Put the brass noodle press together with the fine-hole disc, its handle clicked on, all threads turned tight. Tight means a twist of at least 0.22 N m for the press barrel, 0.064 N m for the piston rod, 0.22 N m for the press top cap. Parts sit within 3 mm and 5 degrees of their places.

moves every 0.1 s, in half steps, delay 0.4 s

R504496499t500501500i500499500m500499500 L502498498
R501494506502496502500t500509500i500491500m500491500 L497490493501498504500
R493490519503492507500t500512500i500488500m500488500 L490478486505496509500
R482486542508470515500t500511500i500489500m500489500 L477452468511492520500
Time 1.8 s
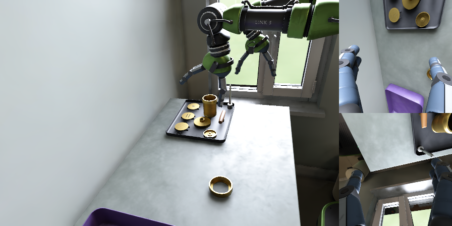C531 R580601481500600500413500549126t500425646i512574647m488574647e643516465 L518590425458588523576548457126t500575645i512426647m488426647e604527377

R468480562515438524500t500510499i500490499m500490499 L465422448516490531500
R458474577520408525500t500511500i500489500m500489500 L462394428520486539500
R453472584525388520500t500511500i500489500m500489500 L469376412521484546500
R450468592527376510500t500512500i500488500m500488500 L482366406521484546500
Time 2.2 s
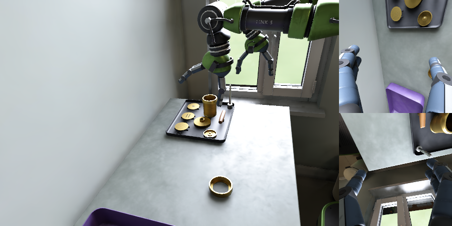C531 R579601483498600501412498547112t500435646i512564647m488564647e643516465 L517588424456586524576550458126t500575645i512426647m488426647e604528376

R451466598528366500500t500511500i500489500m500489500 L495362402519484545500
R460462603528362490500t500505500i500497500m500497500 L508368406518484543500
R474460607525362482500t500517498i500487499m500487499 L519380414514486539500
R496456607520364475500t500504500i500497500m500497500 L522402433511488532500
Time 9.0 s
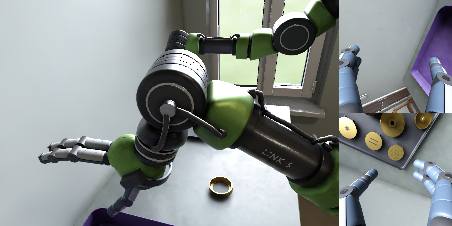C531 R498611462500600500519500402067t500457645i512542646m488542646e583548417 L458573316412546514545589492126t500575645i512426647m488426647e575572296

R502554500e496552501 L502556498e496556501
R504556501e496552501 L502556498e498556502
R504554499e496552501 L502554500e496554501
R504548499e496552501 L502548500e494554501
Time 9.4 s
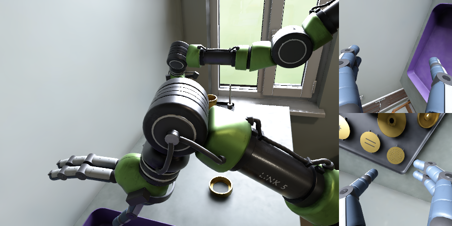C531 R498620462500600500519500402067t500457645i512542646m488542646e583557417 L458582316412546514545589492126t500575645i512426647m488426647e574581296

R502536498e496548501 L502536500e491548503
R502522498e496532501 L502522500e492532501
hold
hold
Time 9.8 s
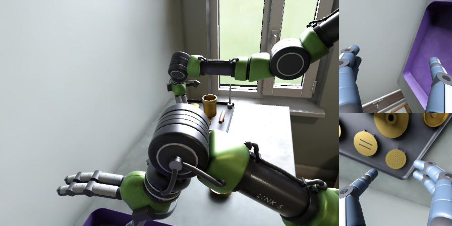C531 R498630462500600500519500402067t500457645i512542646m488542646e583566417 L458591316412546514545589492126t500575645i512426647m488426647e574590296

hold
hold
R500514500
R498532500
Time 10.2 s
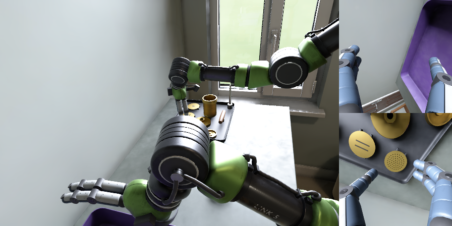C531 R498633462500600500519500402067t500457645i512542646m488542646e583573416 L458595316412546514545589492126t500575645i512426647m488426647e574596297

R496554499
R498568500
R500564498
R502550498
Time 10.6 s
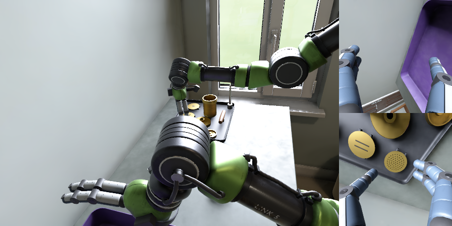C531 R498634462500600500519500402067t500457645i512542646m488542646e583573416 L458595316412546514545589492126t500575645i512426647m488426647e574597297

R502530498
R502518498
R502510498
R502506500
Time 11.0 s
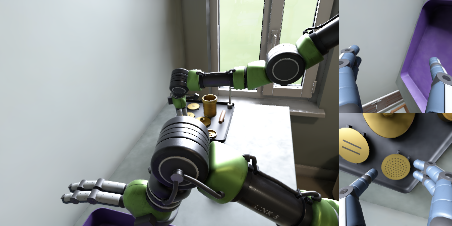C531 R497645462500600500519500402067t500457645i512542646m488542646e581570417 L458595316412546514545589492126t500575645i512426647m488426647e574597297

R504504501
hold
L502500500
hold
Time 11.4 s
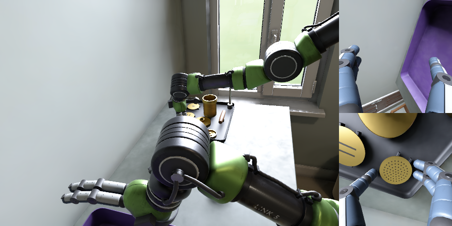C531 R497648462500600500519500402067t500457645i512542646m488542646e579568418 L458595316412546514545589492126t500575645i512426647m488426647e574597297

R504504499
hold
Rt500505500i500495500m500495500
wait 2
Rt500505500i500495500m500495500
Rt500505500i500495500m500495500
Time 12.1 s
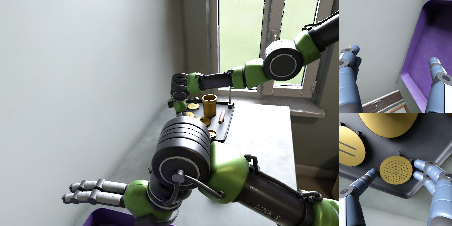C531 R497648462500600500519500402068t500457645i512542646m488542646e579567418 L458595316412546514545589492126t500575645i512426647m488426647e574597297

Rt500505500
Rt500505500i500495500m500495500
Rt500500501i500500501m500500501
Rt500504500i500497500m500497500
Rt500508499i500494500m500494500
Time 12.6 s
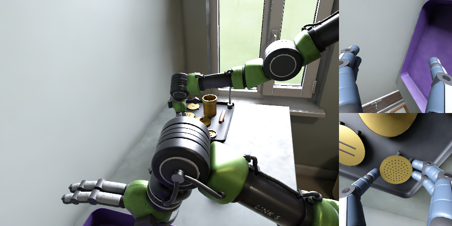C531 R496648462500600500519500402058t500463645i512538646m488538646e579567418 L458595316412546514545589492126t500575645i512426647m488426647e574597297

Rt500512498i500491499m500491499
Rt500511498
Rt500511498i500490499m500490499
hold
Ri500489499
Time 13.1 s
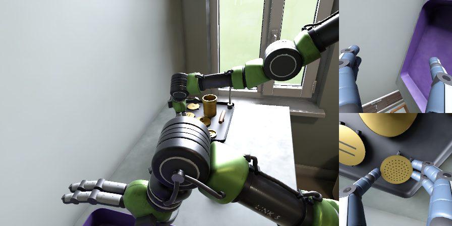C531 R496648462500600500519500402055t500465645i512537646m488537647e579567418 L458595316412546514545589492126t500575645i512426647m488426647e574597297

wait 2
R506502499 L502496500
R506494501e498486502 L502488500e498488502
R506480501e498472502 L502474500e498474502
R506462501e496454501 L502458500e498458500
R504444499e498446500 L504444501e496448501
R504430499e500446500 L504432499e492442501
R504430499e500446500 L502432498e491442503
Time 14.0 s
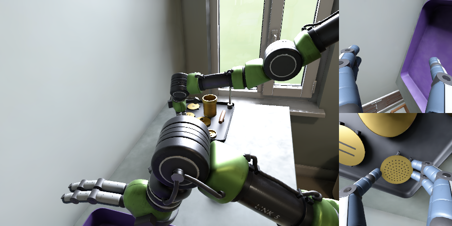C531 R496648462500600500519500402054t500466645i512536647m488536647e579567418 L458595316412546514545589492126t500575645i512426647m488426647e574596297

R504436499e498442502 L502438500e494442501
R504440499e496440501 L500440500e496442501
R504442499e494436501 L502444500e498442502
R504442499e493434503 L502444500e498442500
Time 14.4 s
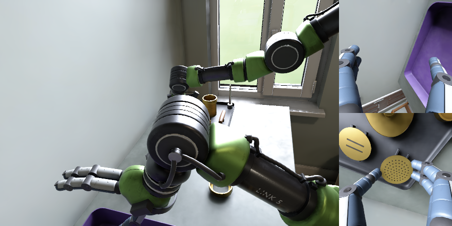C531 R497639462500600500519500402054t500466645i512536647m488536647e579561418 L458586316412546514545589492126t500575645i512426647m488426647e573589297

R504442499e493434503 L504444499e498442500
R504440499e493436503 L504442499e498442502
R504440501e493436503 L502442498e496442501
R504440499e493436503 L502442500e496442501
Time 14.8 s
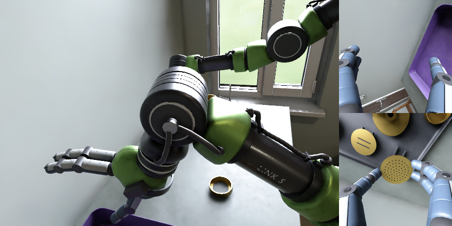C531 R497630462500600500519500402054t500466645i512536647m488536647e580553418 L458576316412546514545589492126t500575645i512426647m488426647e573580297

R504440499e493436503 L502440500e496442501
R502440498e494436501 L502440500e496442501
R504442499e493436503 L502442500e498444502
R504442499e493436503 L502444500e498442502
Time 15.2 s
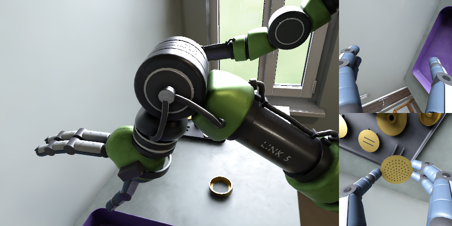C531 R497621462500600500519500402054t500466645i512536647m488536647e580544418 L458567316412546514545589492126t500575645i512426647m488426647e573571297

R504444499e493432503 L502446498e498442500
R504450501e489428504 L504452499e502444500
R504462501e487436504 L504464499e502454500
R504476501e489454504 L502478500e502470500
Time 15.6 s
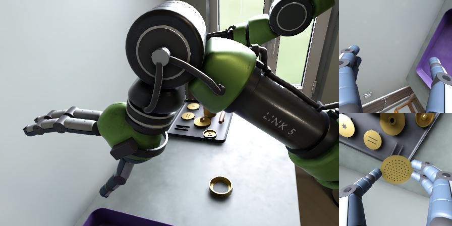C531 R497611462500600500519500402054t500466645i512536647m488536647e580535417 L458558316412546514545589492126t500575645i512426647m488426647e573562297

R504488499 L502490500
hold
hold
R509502483
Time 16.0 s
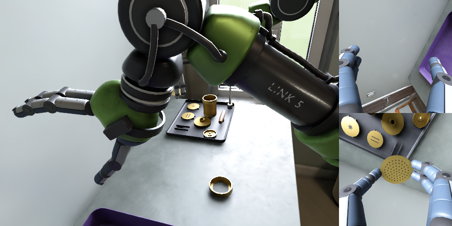C531 R497604462500600500519500402054t500466645i512536647m488536647e579525418 L458551316412546514545589492126t500575645i512426647m488426647e574553297

R516512464
R527528427
R536544396
R542556371500498500500
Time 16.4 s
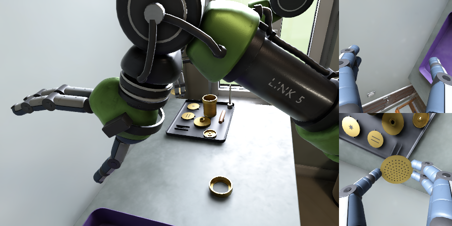C531 R497604462500600500519500402054t500466645i512536647m488536647e579523418 L458551316412546514545589492126t500575645i512426647m488426647e574552297

R548562360
R548564354498498500500
R549564352498498500500
R549566352498496500500
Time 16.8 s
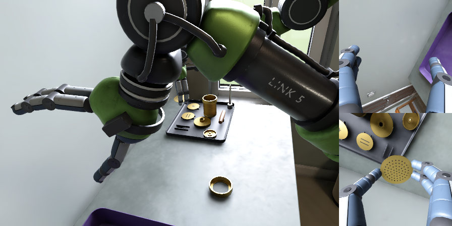C531 R500609451500600500519500402054t500466645i512536647m488536647e584530412 L458551316412546514545589492126t500575645i512426647m488426647e574552297

R549566352
R549566352
R549564352498498500500
R551566352498498500500
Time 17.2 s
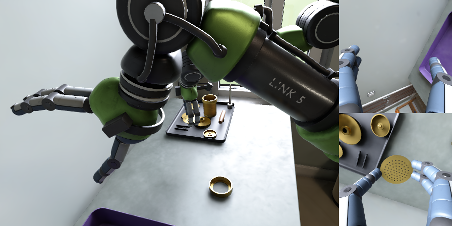C531 R507619427500600500520500402054t500466645i512536647m488536647e593540401 L458551316412546514545589492126t500575645i512426647m488426647e574552297

R548564354
R547562363498498500500
R541554379
R532540408498498500500
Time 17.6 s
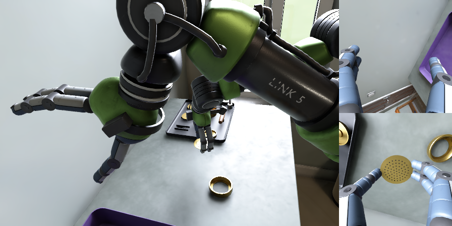C531 R515630403500600500521500402054t500466645i512536647m488536647e600545392 L458551316412546514545589492126t500575645i512426647m488426647e574552297

R522528437
R513514466
hold
hold
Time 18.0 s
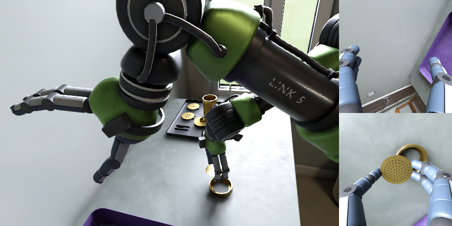C531 R522640382500600499522499403054t500466645i512536647m488536647e601545383 L458551316412546514545589492126t500575645i512426647m488426647e574552297

hold
hold
hold
hold
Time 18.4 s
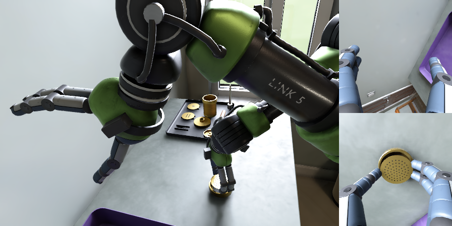C531 R524643376500600499523499403054t500466645i512536647m488536647e600544380 L458551316412546514545589492126t500575645i512426647m488426647e574552297

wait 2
R502500502
R502502502
R502504502
R504504503
hold
R502500502
hold
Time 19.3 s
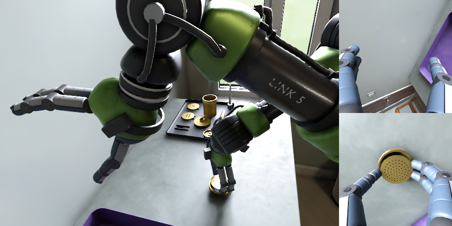C531 R524643376500600499523499403054t500466645i512536647m488536647e600544380 L458551316412546514545589492126t500575645i512426647m488426647e574552297

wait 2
Rt500508499i500492499m500492499
Rt500503500i500497500m500497500
R504496501t500499500i500501500m500501500
Rt500498500i500502500m500502500
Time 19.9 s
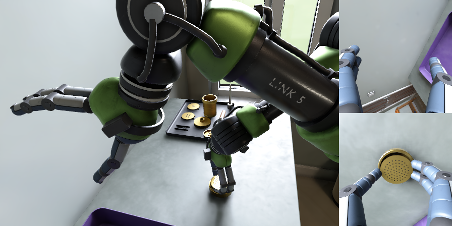C531 R524644376500600498523498403054t500466645i512536647m488536647e599543380 L458551316412546514545589492126t500575645i512426647m488426647e574552297

R504496501t500497500i500504500m500504500
R502494502t500496500i500505500m500505500
R503480507t500488500i500510500m500510500
R503464519i500508500m500508500
R507450558500496500500t500492500i500505500
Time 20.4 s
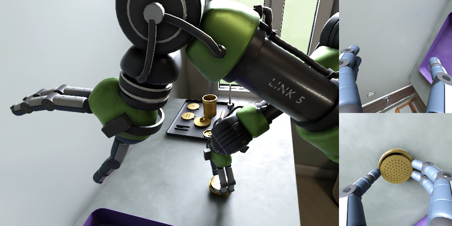C531 R524644376500600498523498403058t500463646i512538647m488538647e599544380 L458551316412546514545589492126t500575645i512426647m488426647e574552297

R511444601500490500500
R515448640500484500500
R518452661500480502500
R517458670502476502500
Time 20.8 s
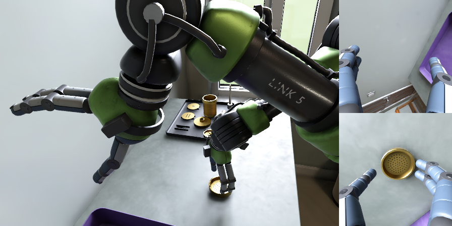C531 R524641377500600499523499403077t500453646i512547647m488546647e601545381 L458551316412546514545589492126t500575645i512426647m488426647e574552297

R518460675502474502500
R518460675504474501500
R518460675504474501500
R516460674504474501500
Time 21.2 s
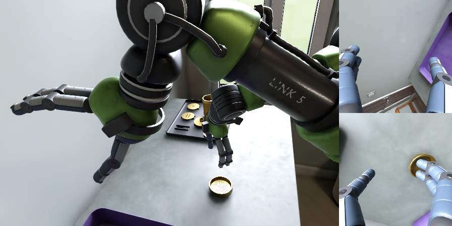C531 R525633399500600498531498405079t500451646i512547647m488547647e612551389 L458551316412546514545589492126t500575645i512426647m488426647e574552297

R516460674502474500500
R516460676502474502500
R516460676502474502500
R516460676502474502500
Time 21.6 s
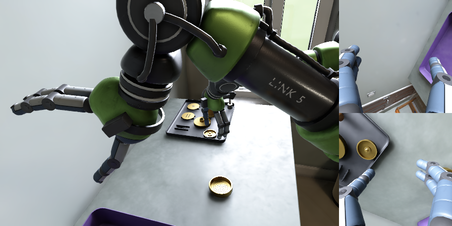C531 R527627426500600499545499411079t500451646i512547647m488547647e619554397 L458551316412546514545589492126t500575645i512426647m488426647e574552297

R518464673504474501500
R516472662504480501500
R515482644502484500500
R512500605
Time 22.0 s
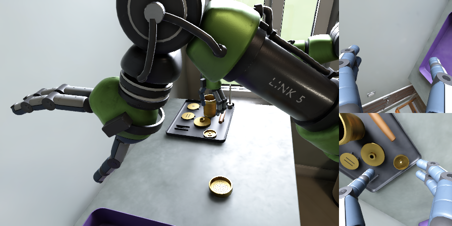C531 R529621454500600499557499418079t500451646i512547647m488547647e619553406 L458551316412546514545589492126t500575645i512426647m488426647e574552297

R509512564
R506514529
R504508511502500500500
hold
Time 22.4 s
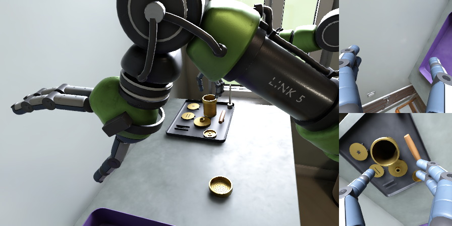C531 R531617480500600499566500425079t500451646i512547647m488547647e614549417 L458551316412546514545589492126t500575645i512426647m488426647e574552297

hold
L502498498
hold
hold
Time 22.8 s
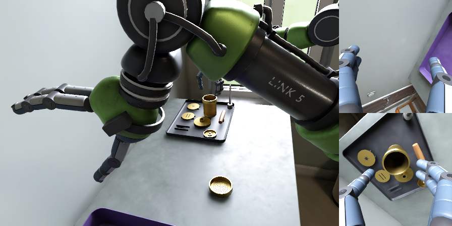C531 R532619486500600500567500426079t500451646i512547647m488547647e612547422 L458551316412546514545589492126t500575645i512426647m488426647e574552297

R500498498
R501498496
hold
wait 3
R502518498
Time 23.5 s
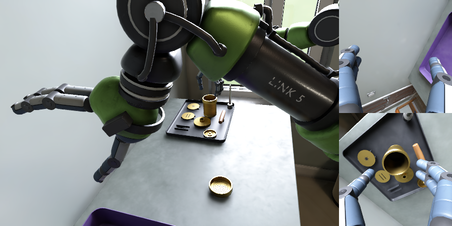C531 R532619486500600500567500426079t500451646i512547647m488547647e612547422 L458550316412546514545589492126t500575645i512426647m488426647e574552297

R502538498
R502554498
R502556498
R502544498
R502528498
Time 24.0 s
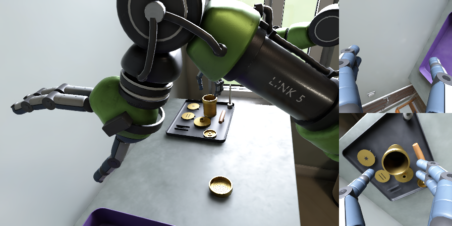C531 R532619486500600500567500426079t500451646i512547647m488547647e612547422 L458550316412546514545589492126t500575645i512426647m488426647e574552297

R502514498
hold
hold
R502498500
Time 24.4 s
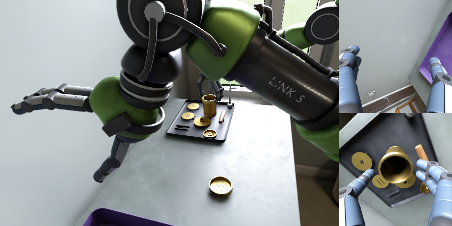C531 R532628485500600500567500426079t500451646i512547647m488547647e610545423 L458550316412546514545589492126t500575645i512426647m488426647e574552297

hold
hold
Rt500504500i500495500m500495500
hold
Rt500505500
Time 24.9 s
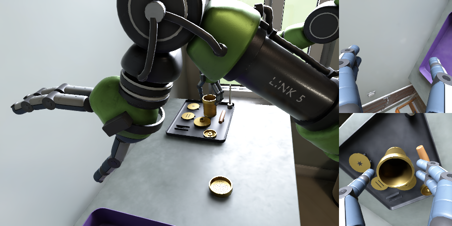C531 R532630486500600500567500426079t500451646i512547647m488547647e609545424 L458550316412546514545589492126t500575645i512426647m488426647e574552297

Rt500505500i500495500m500495500
Rt500505500i500495500m500495500
Rt500505500i500495500m500495500
Rt500505500i500495500m500495500
Rt500506499i500496499
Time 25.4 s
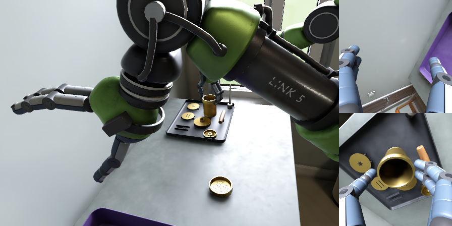C531 R532630486500600500567500426070t500455646i512543647m488543647e609545424 L458550316412546514545589492126t500575645i512426647m488426647e574552297

Rt500519496i500486498m500486498
Rt500532491i500476495m500476495
R502486498t500535489i500472493m500472493
R503468496t500535489i500470493m500470493
R500444476m500470492
R495420437
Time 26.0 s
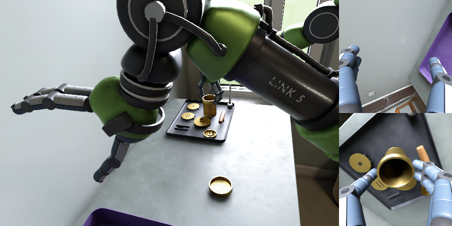C531 R532630486500600500567500426062t500460645i512539647m488539647e609545424 L458550316412546514545589492126t500575645i512426647m488426647e574552297

R494420390
R491438349
R490462325
R488480314
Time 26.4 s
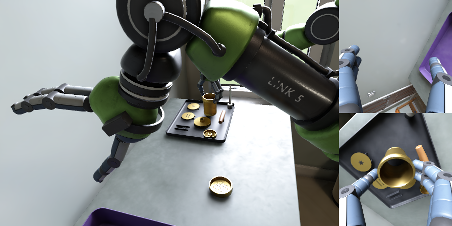C531 R532627485500600500567500426059t500462645i512539647m488538647e611546422 L458550316412546514545589492126t500575645i512426647m488426647e574552297

R488486312500498500500
R486490312500494500500
R488492312498480500500
R488492312498458500500
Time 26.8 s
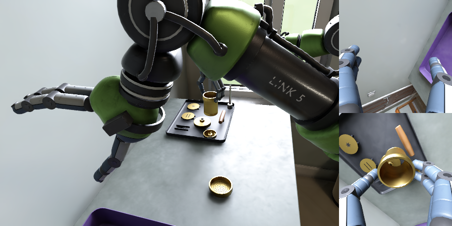C531 R530617465500600500567500426059t500462645i512539647m488538647e618552410 L458550316412546514545589492126t500575645i512426647m488426647e574552297

R488492310498438498500
R488490310498426498500
R486492310498420498500
R486494310498418500500
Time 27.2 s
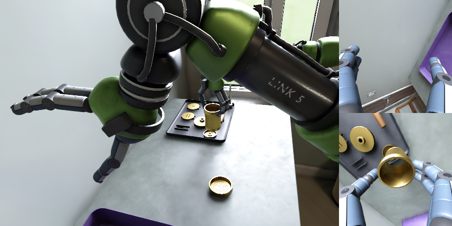C531 R528616435500600501569501428059t500462645i512539647m488538647e624555400 L458551316412546514545589492126t500575645i512426647m488426647e574552297

R488512324498424500500
R491536349498438500500
R494552390498456500500
R496554435
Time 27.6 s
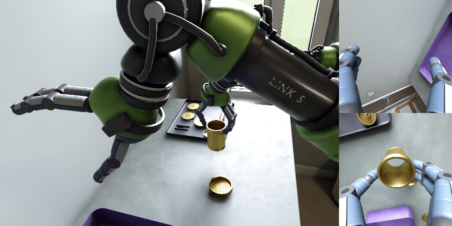C531 R526615404501600501590499457059t500462645i512539647m488538647e628557394 L458550316412546514545589492126t500575645i512426647m488426647e574552297

R498542471
R499524492
hold
hold
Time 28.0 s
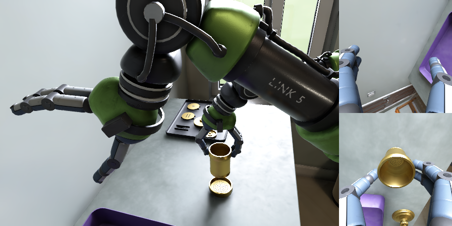C531 R524619379502600501600498492059t500462645i512539647m488538647e627556390 L458551316412546514545589492126t500575645i512426647m488426647e574552297

hold
hold
hold
hold
